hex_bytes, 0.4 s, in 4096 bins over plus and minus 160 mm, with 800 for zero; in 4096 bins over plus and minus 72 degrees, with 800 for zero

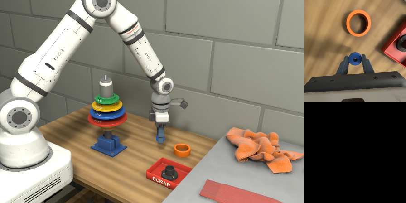R 42 580 1029, 0 100 0, 8 0 -100, 34. Camera 643, 1 38 92, 100 -2 0

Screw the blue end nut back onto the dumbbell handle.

6CC7D33957F580078FFFF
